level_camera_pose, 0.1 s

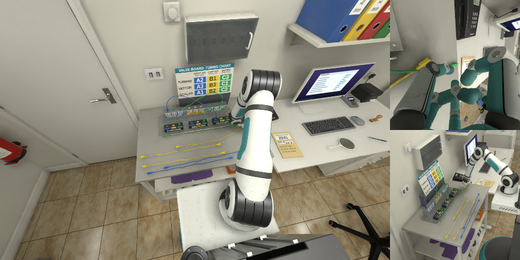R 405 812 660, 65 67 37, 66 -25 -71, 26, tips 0 -17 146, 26 -8 108, 16 21 108, -12 16 147, 20 7 93. Base. Camera 1732, 0 81 59, 100 0 0
R601703415565567537566475429026t500500500i500500500m500500500r500500500l500500500 B500500500

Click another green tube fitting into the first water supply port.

R602705415568568526554477419027l500500501
